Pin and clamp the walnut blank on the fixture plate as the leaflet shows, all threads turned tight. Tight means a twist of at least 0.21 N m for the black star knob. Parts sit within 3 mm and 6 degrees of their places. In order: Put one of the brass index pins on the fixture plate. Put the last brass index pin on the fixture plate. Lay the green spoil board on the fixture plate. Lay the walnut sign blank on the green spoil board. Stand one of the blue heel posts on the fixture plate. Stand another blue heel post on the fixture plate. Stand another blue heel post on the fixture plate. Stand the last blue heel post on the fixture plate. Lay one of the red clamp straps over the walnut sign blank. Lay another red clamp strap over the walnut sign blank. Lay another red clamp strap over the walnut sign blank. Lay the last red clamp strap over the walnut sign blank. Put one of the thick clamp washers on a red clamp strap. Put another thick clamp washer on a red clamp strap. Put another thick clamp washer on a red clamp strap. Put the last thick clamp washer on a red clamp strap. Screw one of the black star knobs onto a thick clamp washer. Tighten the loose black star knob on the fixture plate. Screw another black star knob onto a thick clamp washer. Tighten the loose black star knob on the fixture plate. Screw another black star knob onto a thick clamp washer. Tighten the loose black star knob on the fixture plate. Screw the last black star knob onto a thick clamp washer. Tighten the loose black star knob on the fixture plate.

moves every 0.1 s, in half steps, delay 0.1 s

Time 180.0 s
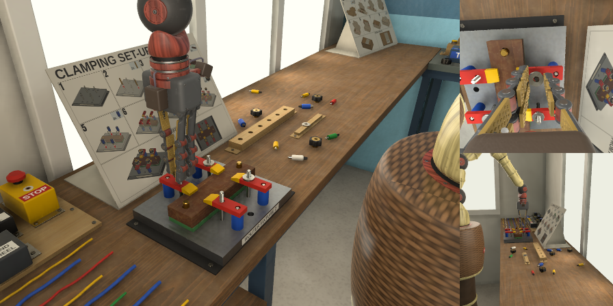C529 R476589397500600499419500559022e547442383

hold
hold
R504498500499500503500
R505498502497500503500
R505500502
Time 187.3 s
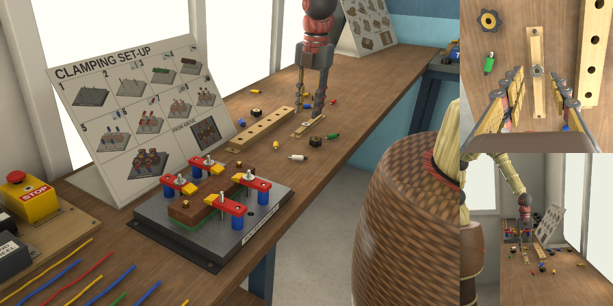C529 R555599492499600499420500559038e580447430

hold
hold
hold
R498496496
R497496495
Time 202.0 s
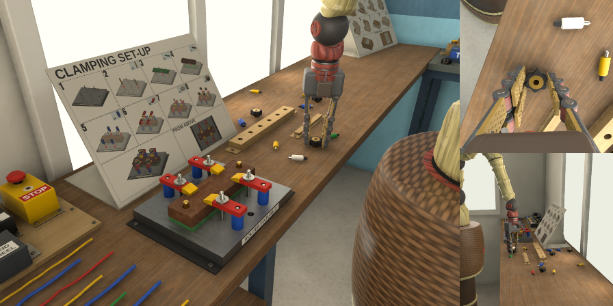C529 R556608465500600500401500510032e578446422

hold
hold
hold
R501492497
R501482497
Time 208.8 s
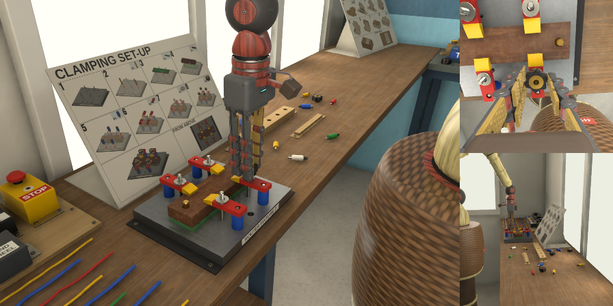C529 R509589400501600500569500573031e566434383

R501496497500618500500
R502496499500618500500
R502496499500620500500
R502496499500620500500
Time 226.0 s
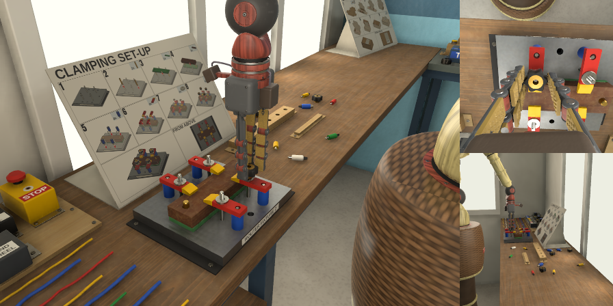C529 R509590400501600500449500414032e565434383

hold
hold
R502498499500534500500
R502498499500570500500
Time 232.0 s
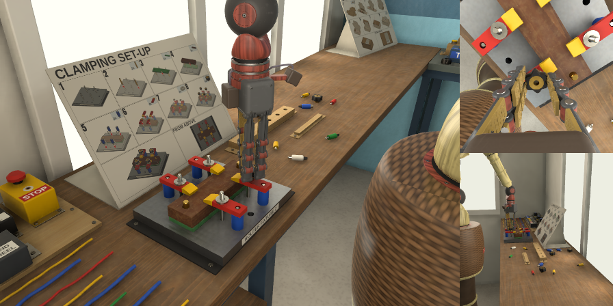C529 R509590400501600500471500596031e565434383

R502498499500582500500
R504498498500584500500
R504498498501584502500
R504498498501584502500
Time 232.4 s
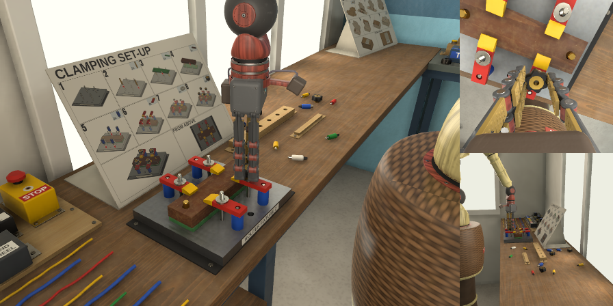C529 R509591400501600500536500593031e565434383

R504498498500584500500
R504498498500584500500
R503498497500584500500
R501498497500582500500
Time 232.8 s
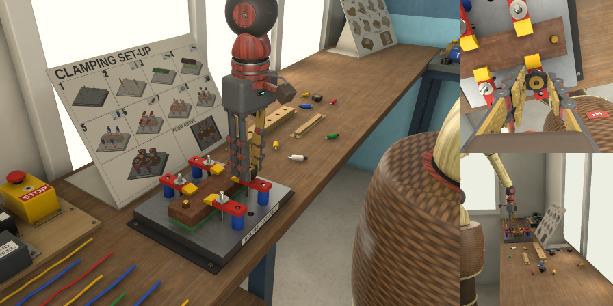C529 R509591400501600500578499563031e565434383

R501498497500582500500
R501498497500584500500
R501498497500584500500
R501498497500584500500
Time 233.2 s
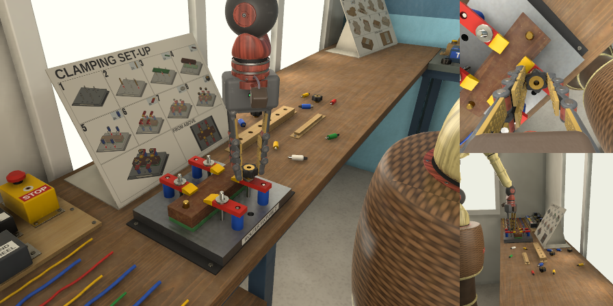C529 R509591400501600499600499508031e565434383

R501498497501584502500
R502498499500486500500
hold
hold
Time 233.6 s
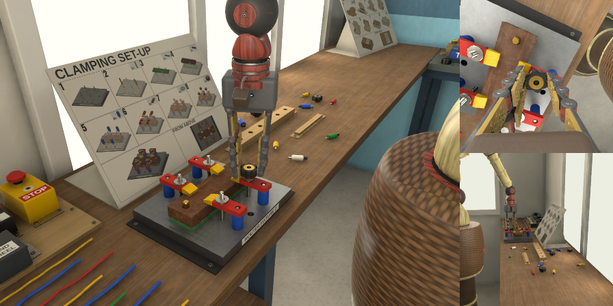C529 R509591400501600500600499491031e565434383

hold
hold
R502498499498510501500
R501498497498518501500
R501498497500516500500
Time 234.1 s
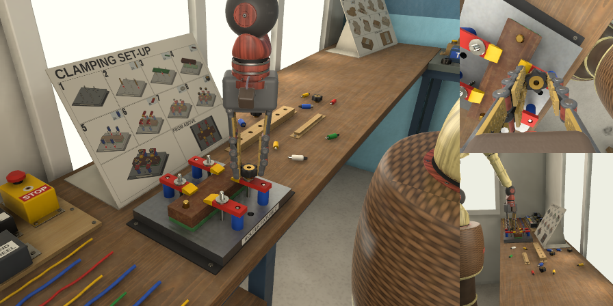C529 R509591400501600500600499491031e565434383

hold
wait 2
R502496499500500500500
hold
hold
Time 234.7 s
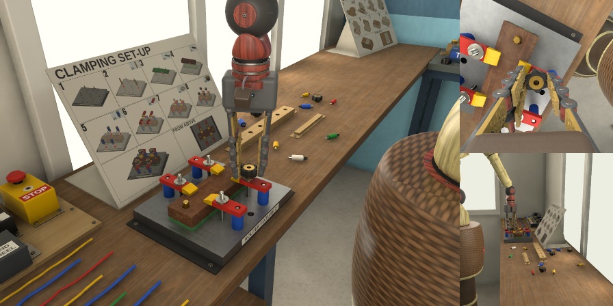C529 R509591400501600500599499485031e565434383

hold
R502496499500500500512
R502496499500502500500
R501496497498504501500
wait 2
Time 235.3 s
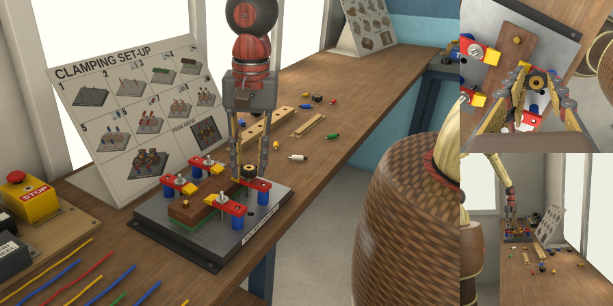C529 R509591400501600500599499484033e565434383

hold
hold
hold
hold
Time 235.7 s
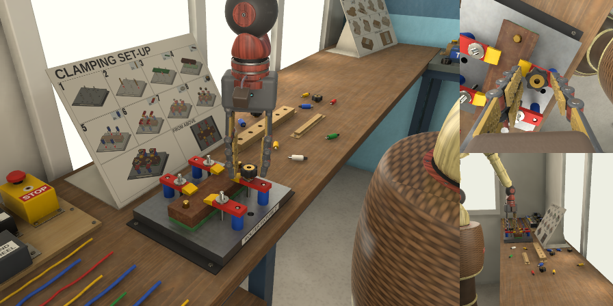C529 R509590400501600499599499483043e565434383

hold
R504496500
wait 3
R503492501
R504484500
R506468504
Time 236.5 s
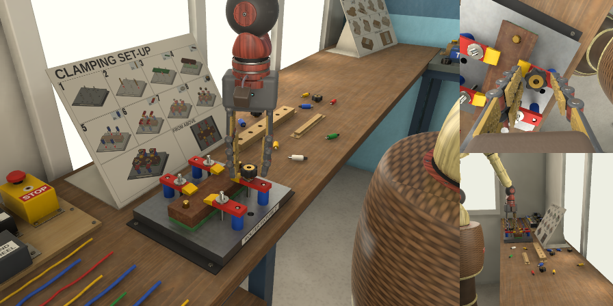C529 R509590400501600499599499483043e566433383

R510456513500498500507
R522458543500492500500
R537470575500488500500
R548484599502484499500
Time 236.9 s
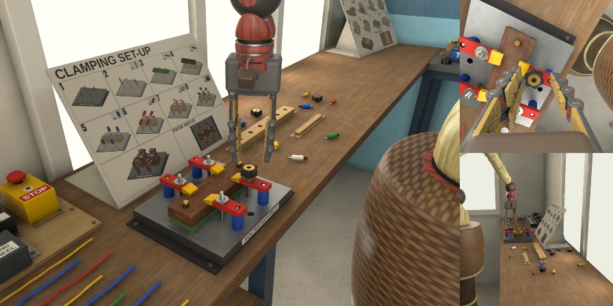C529 R512582406500600499599500487043e574430384

R554494612502480499500
R555498615502478499500
R556498617502476499500
R558498616504474498500
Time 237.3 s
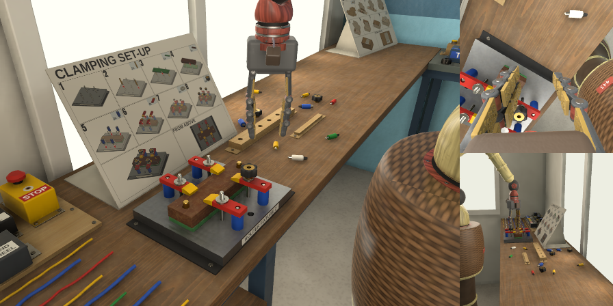C529 R522581430500600498600500501050e576430392

R558498616504472498500
R558498616504470498500
R556498617504470498500
R556498617504470498500
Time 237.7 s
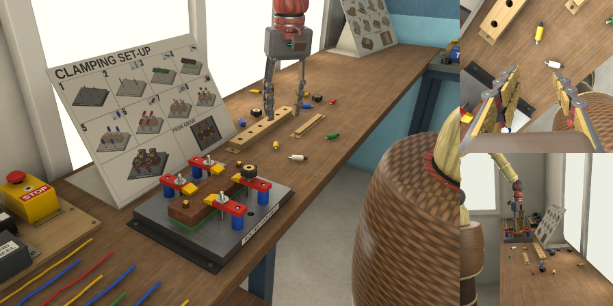C529 R533581454500600499598501522050e578433403

R556498617501470497500
R558498616501470497500
R556498617504470498500
R556498617504470498500
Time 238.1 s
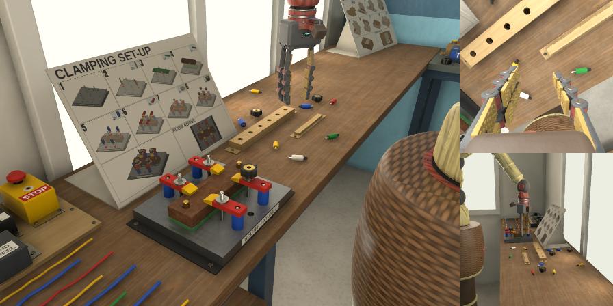C529 R544581479500600498590501543050e579437417

R555498615504470498500
R555498615502470499500
R555498615502472499500
R555502614502474499500
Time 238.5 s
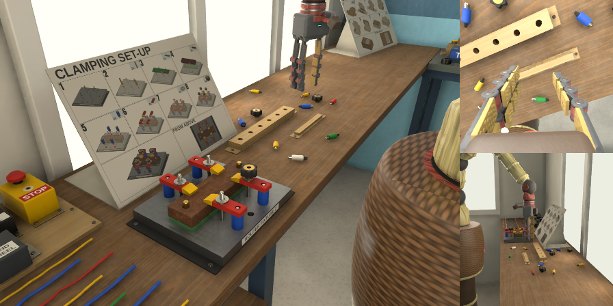C529 R554581501500600499581501559050e582442428

R553504614504474498500
R553510614504476498500
R551520611504478498500
R548538599502482499500
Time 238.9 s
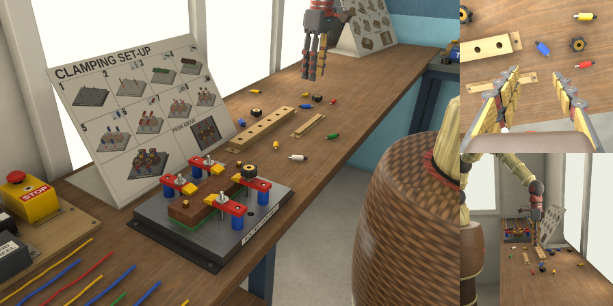C529 R566583529500600499567501575050e586455447

R541552584502484499500
R527556558
R513552529504494498500
R504534509
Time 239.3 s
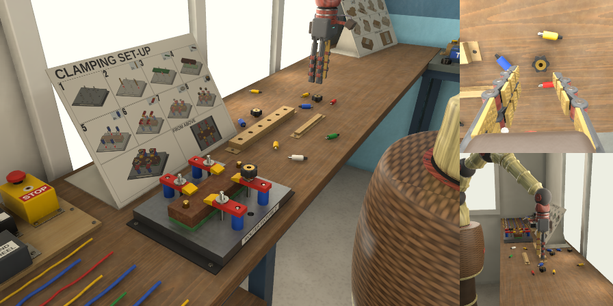C529 R573592545500600498560502580050e588465457

R500518500
hold
hold
hold
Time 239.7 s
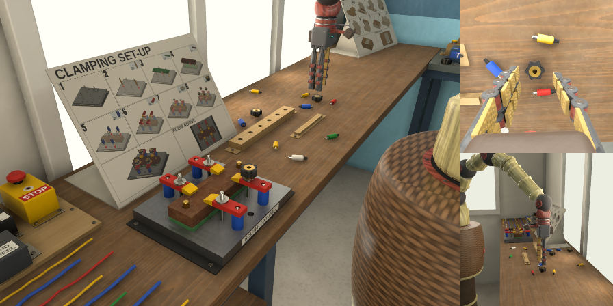C529 R574598546501600499559500581050e588469460

hold
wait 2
R497496495
R497496493
hold
